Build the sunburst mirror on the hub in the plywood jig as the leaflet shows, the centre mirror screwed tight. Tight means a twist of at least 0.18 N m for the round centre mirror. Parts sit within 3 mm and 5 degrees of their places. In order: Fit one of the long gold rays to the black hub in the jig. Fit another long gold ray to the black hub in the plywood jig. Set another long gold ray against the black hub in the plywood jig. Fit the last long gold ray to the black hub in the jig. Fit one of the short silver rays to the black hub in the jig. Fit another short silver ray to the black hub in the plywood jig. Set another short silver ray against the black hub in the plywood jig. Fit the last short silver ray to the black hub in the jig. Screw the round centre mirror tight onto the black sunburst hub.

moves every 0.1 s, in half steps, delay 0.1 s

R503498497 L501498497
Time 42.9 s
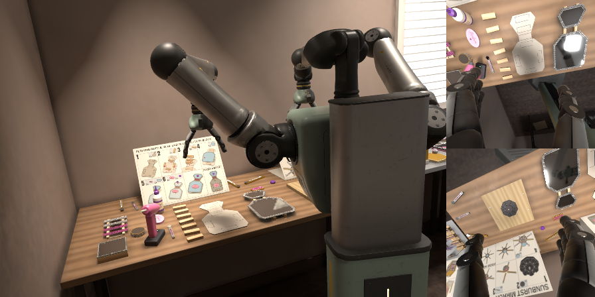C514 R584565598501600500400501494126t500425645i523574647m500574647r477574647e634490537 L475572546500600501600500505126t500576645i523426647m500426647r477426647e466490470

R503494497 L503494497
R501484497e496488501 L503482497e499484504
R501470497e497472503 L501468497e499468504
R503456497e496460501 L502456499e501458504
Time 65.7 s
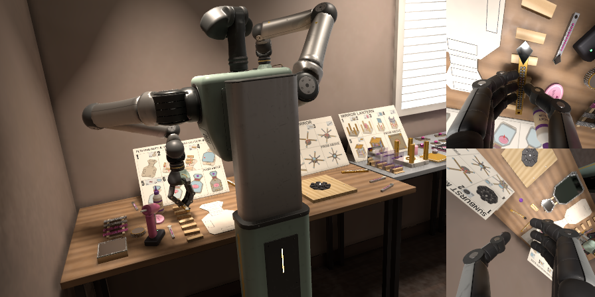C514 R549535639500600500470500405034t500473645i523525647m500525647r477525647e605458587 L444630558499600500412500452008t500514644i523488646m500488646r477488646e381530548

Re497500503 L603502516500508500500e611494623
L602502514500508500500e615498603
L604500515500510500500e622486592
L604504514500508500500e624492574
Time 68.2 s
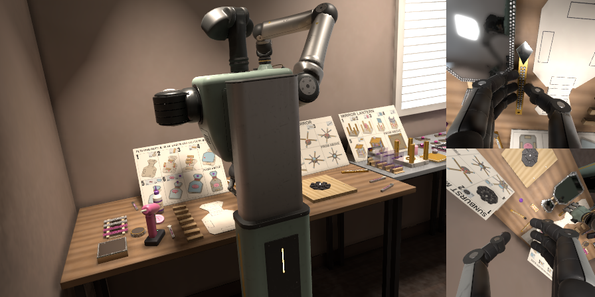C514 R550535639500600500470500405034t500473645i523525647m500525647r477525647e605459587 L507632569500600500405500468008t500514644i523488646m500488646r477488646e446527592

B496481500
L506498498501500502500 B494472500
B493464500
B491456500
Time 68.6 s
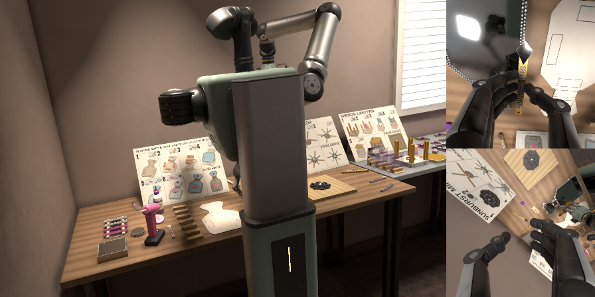C514 R556535640500600500470500405034t500473645i523525647m500525647r477525647e613459588 L514632570500600500405500468008t500514644i523488646m500488646r477488646e454527593

B490450500
B489445499
B489441499
B488438500
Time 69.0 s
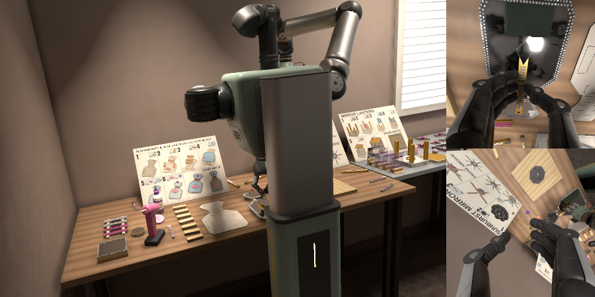C514 R578535643500600500470500405034t500473645i523525647m500525647r477525647e634459590 L536632573500600500405500468008t500514644i523488646m500488646r477488646e476527596

B487437500
B487435499
B487437499
B488438500
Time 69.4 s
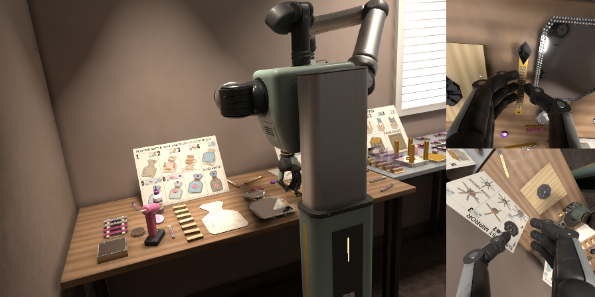C514 R606535647500600500470500405034t500473645i523525647m500525647r477525647e661459594 L564632577499600500405499468008t500514644i523488646m500488646r477488646e503527600

B489442500
B489446500
B490452499
B492458500
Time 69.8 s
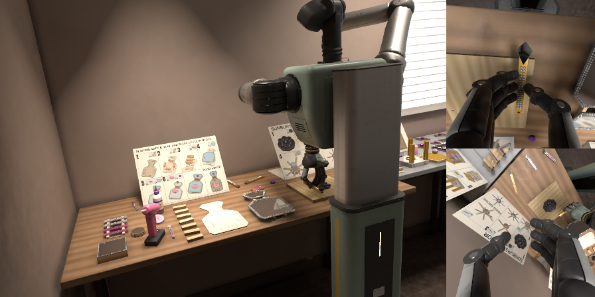C514 R632535650500600500470500405034t500473645i523525647m500525647r477525647e687459597 L589632580499600500405499468008t500514644i523488646m500488646r477488646e529527603

B493465500
B494473500
B496482500
B499491500
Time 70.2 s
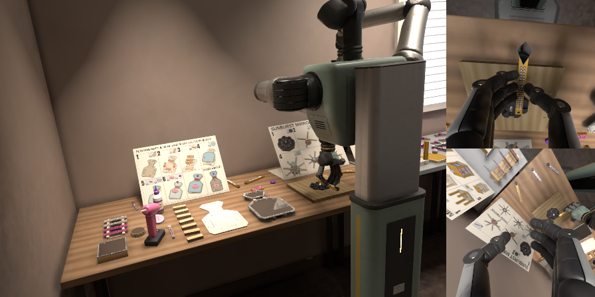C514 R648535652499600500470500405034t500473645i523525647m500525647r477525647e703459599 L605632582499600500405499468008t500514644i523488646m500488646r477488646e544527605

hold
hold
hold
hold
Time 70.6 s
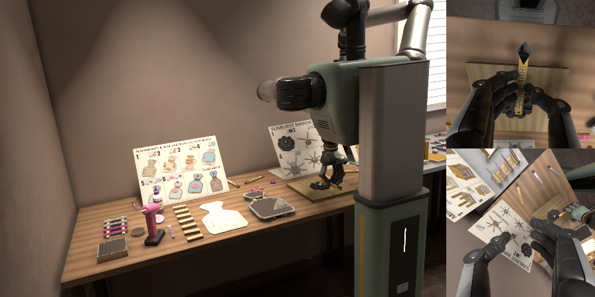C514 R649535653500600500470500405034t500473645i523525647m500525647r477525647e705459600 L607632582500600500405500468008t500514644i523488646m500488646r477488646e547527606

hold
hold
hold
hold
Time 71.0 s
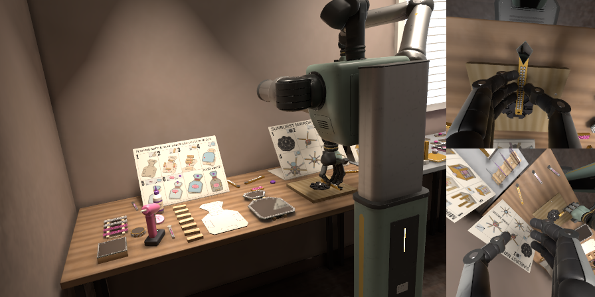C514 R650535652500600500470500405034t500473645i523525647m500525647r477525647e705459600 L608632582499600500405499468008t500514644i523488646m500488646r477488646e547527606

R497498497
hold
hold
hold
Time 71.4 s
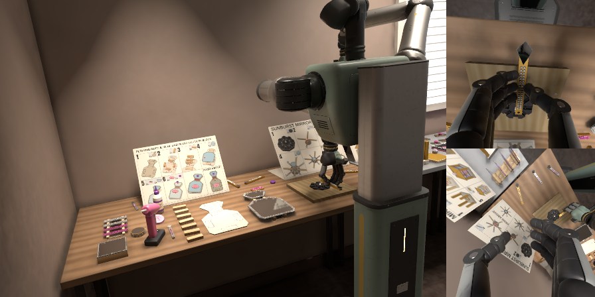C514 R650535653500600500470500405034t500473645i523525647m500525647r477525647e705459600 L607632582500600500405500468008t500514644i523488646m500488646r477488646e547527606

hold
L502504499
L502510499
L504516501500498500500
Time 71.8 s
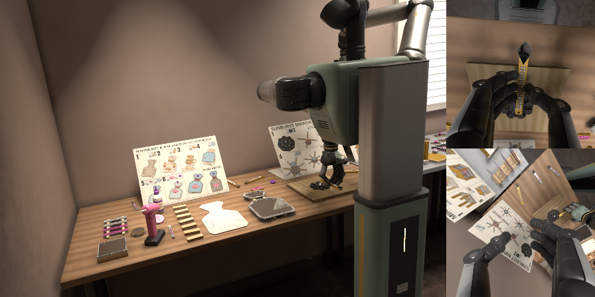C514 R650535653500600500470500405034t500473645i523525647m500525647r477525647e705459600 L608632582500600500405500468008t500514644i523488646m500488646r477488646e547528606

L505520503
L505516503499498498500
L504510501
hold
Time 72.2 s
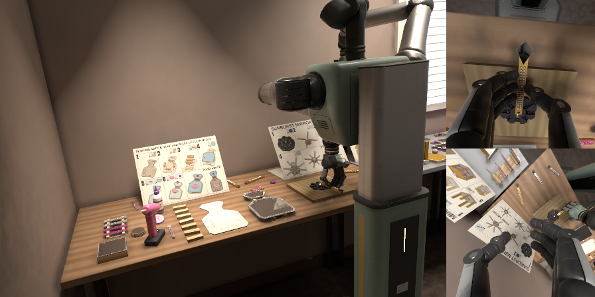C514 R650535653500600500470500405034t500473645i523525647m500525647r477525647e705459600 L609636583500600499406500467008t500514644i523488646m500488646r477488646e548531606

hold
hold
hold
Lt500479490m500514494r500513494
hold
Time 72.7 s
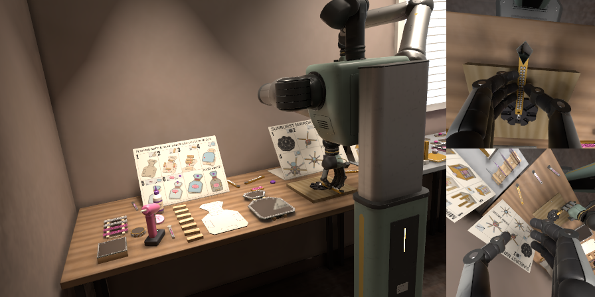C514 R650535653500600500470500405034t500473645i523525647m500525647r477525647e705459600 L609637583500600499406500467008t500514644i523488646m500488646r477488646e548531605

hold
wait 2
L501498497
hold
hold
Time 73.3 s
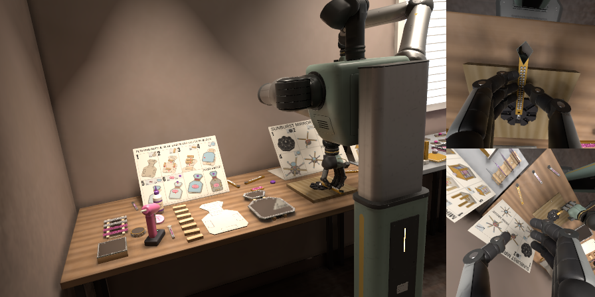C514 R650535653500600500470500405034t500473645i523525647m500525647r477525647e705459600 L609637583500600499406500467008t500514644i523489646m500489646r477489646e548531605

L497502499
L495506497498500501500
L497508497
L497508499
